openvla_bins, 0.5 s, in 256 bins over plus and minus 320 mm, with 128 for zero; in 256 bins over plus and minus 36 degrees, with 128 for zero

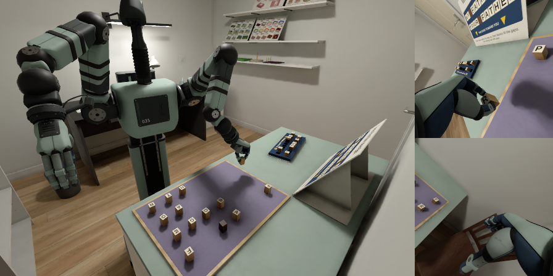R -305 74 434, 1 89 45, 52 38 -77, 81, tips 13 -10 103, 18 89 104, 3 90 105, -11 90 102. L 155 94 867, 1 89 45, -90 21 -39, 7, tips 13 -26 104, 13 -53 105, 5 -37 53, -8 -35 48. Base. Camera 561, -1 -89 -45

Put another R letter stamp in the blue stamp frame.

128 128 128 128 128 128 255 128 128 128 128 128 128 128 128 128 128 128 128 169 123 138 130 190 160 0 128 128 128 128 128 128 128 128 128 128 128 128 128 128 128
